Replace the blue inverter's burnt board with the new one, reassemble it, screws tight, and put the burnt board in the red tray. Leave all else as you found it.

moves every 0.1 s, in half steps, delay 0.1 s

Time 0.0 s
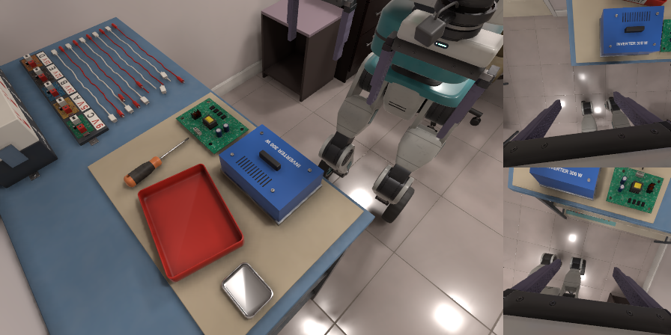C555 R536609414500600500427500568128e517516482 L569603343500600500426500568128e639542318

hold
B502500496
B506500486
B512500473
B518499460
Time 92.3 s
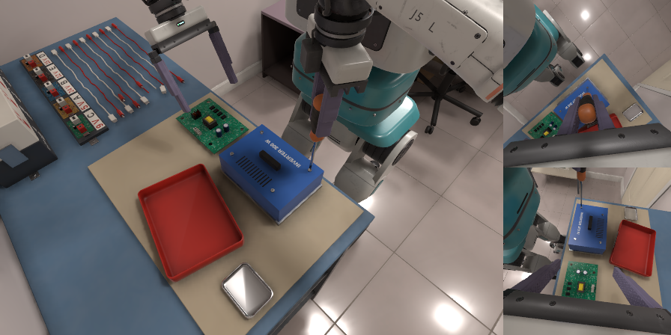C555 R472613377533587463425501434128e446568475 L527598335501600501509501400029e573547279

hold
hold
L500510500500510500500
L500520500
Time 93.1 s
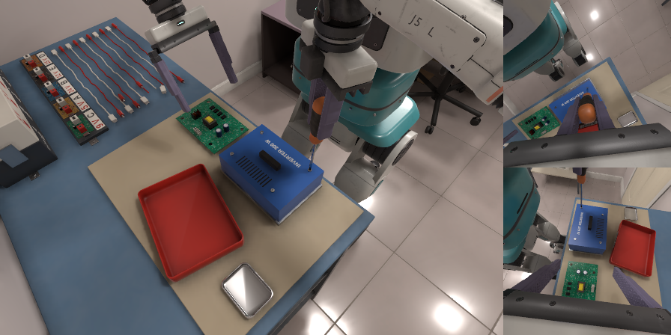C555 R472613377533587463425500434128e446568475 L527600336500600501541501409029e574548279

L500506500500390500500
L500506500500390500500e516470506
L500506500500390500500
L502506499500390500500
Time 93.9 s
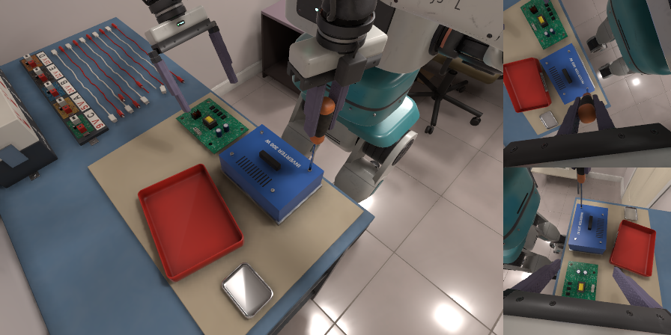C555 R472613377533587463425500434128e446568475 L527600336498600500587501550029e580535282

L502506499502390499500
L502506499502390499500e513468514
L502506499502390499500
L502506499501388497500
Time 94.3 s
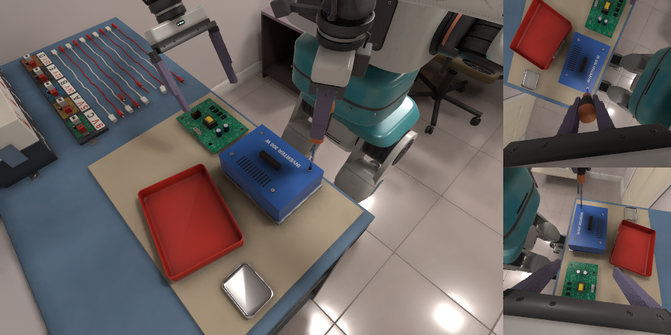C555 R472613376533587463425500434128e446568475 L526600335498600499522501598029e583528285

L502504499501388497500e508468523
L503504501502390499500
L503504501500390500500
L503504501502390499500e509464526
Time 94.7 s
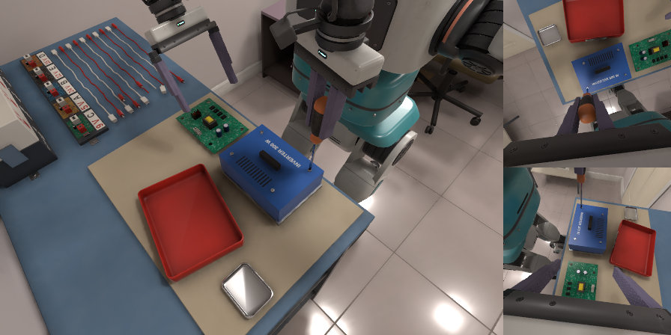C555 R472613377533587463425500434128e446568475 L527600335499600499442500581029e585522289

L501504502502388499500
L501502502502398499500
L501490502502442499500
L501480502502494499500
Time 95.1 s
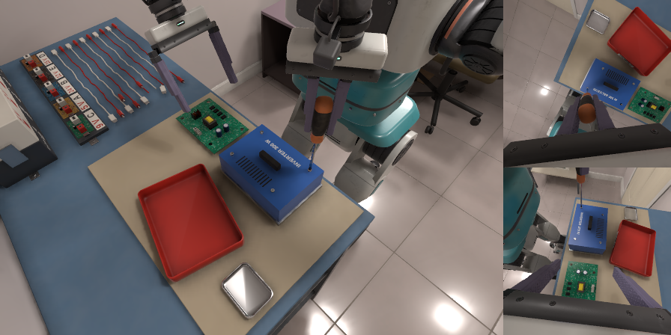C555 R472613377533587463425501434128e446568475 L527600335500600499402500519029e587514295

L500482500500550500500e500510491
L499494498500590500500e494522481
L500500500499604498500
L500500500500608500500
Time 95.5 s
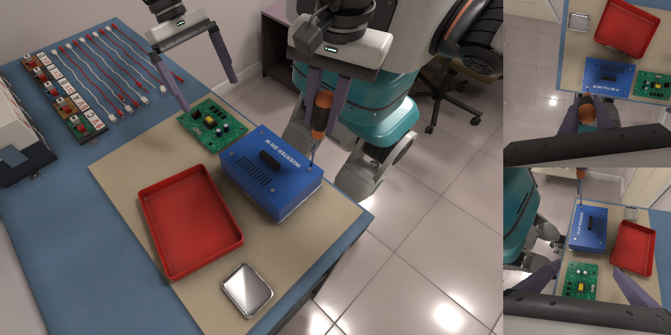C555 R472613377533587463425500434128e446568475 L527597335500600499420500560029e587516293

L500500500500608500500e490532476
L500502500500608500500
L500502500498608501500
L500502500498608501500e488530483
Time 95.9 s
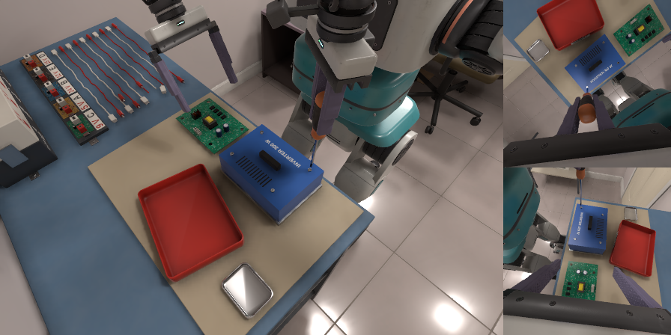C555 R472613377533587463425500434128e446568475 L527597336499600500491500600029e584524287

L500500500499608498500
L500500500499608498500e487528486
L500502500500610500500
L500502500500610500500e490528487
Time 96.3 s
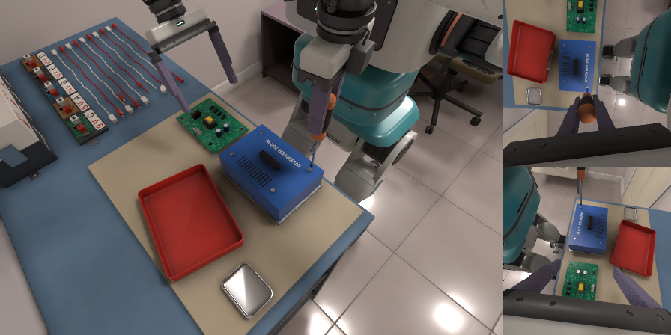C555 R472613377533587463425501434128e446568475 L527597335499600500568501574029e581531283

L500500500500608500500
L501500502500608500500
L500502500498608501500e486528493
L500502500498608501500
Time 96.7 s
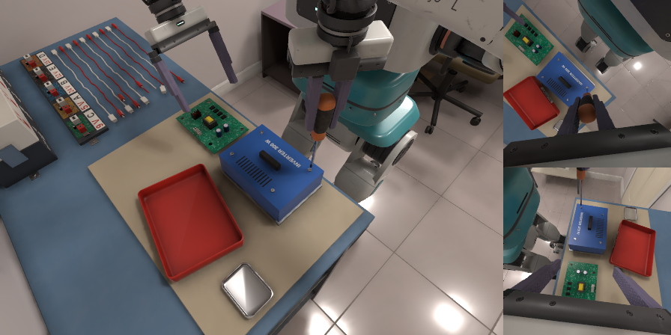C555 R472613377533587463425501434128e446568475 L527597335499600501600501499029e579538281

L501500502500608500500e486528493
L500500500500610500500
L500500500500610500500e485526496
L500502500499608498500
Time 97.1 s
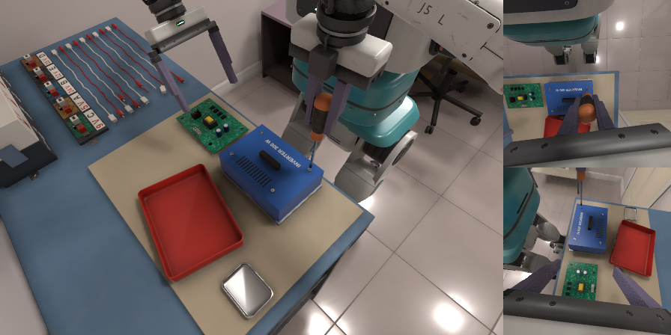C555 R472613376533587463425500434128e446568475 L527598335500600501566501425029e575545279

L500502500500608500500e493512499
L500500500500600500500e500498500
L500498500500562500500
L500500500500522500500
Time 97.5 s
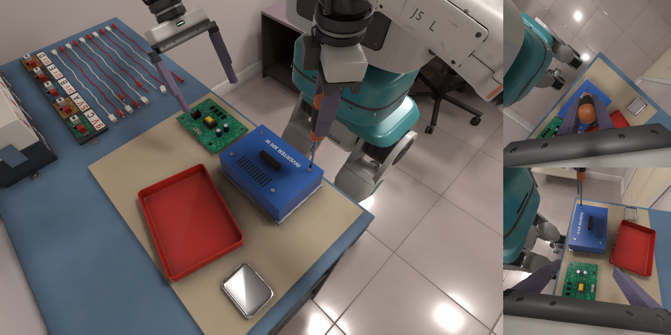C555 R472613376533587463425500434128e446568475 L527598335501600501496501400029e573547279

hold
hold
L500510500500510500500
L500518500
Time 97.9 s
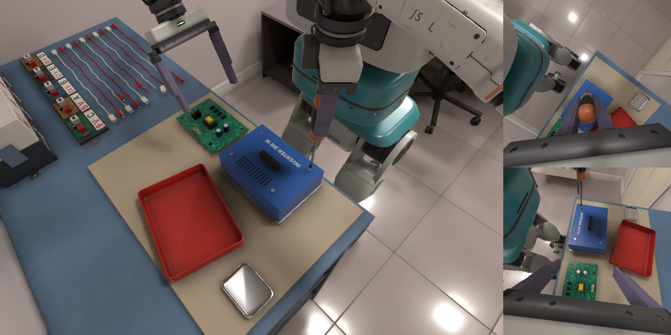C555 R472613377533587463425501434128e446568475 L527598335501600501490501400029e573548279

L500514500500466500500e506496499
L500506500500416500500e514478503
L500506500500394500500
L500506500500390500500
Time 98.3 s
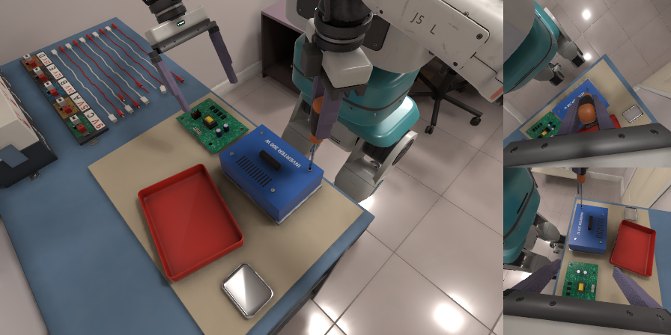C555 R472613377533587463425500434128e446568475 L527600336500600501527501404029e574547279

L500506500500390500500e513472505
L500506500500390500500
L500506500500390500500
L499506498500388500500e513472510
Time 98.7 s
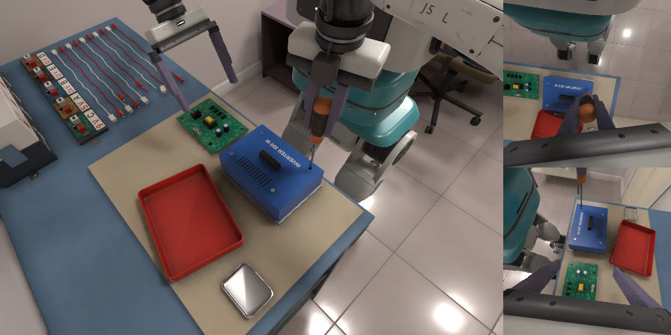C555 R472613377533587463425500434128e446568475 L527600336499600501589501455029e577541280

L499506498500388500500
L502506499500390500500e512470512
L502506499500390500500
L502506499500390500500
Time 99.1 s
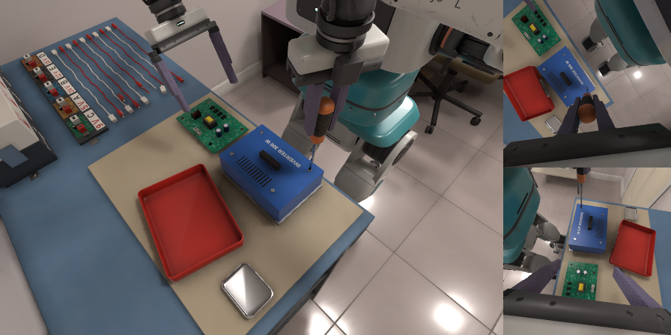C555 R472613377533587463425500434128e446568475 L527600336498600500593501537029e580535282

L500506500501390497500e507468517
L500506500501388497500
L502506499499388498500
L502506499500390500500e510468518
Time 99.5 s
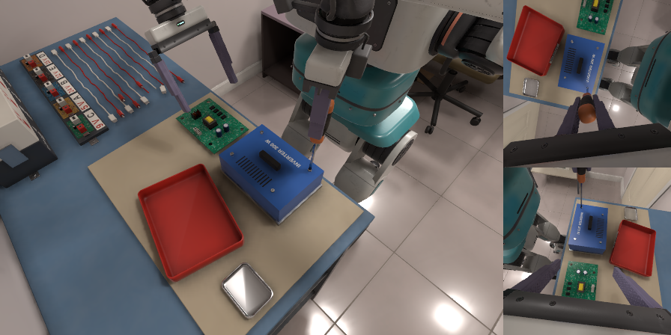C555 R472613377533587463425500434128e446568475 L526600335499600500544501590029e583528285

L502506499502390499500
L502506499502390499500e508468523
L503504501502390499500
L503504501502388499500e507466527
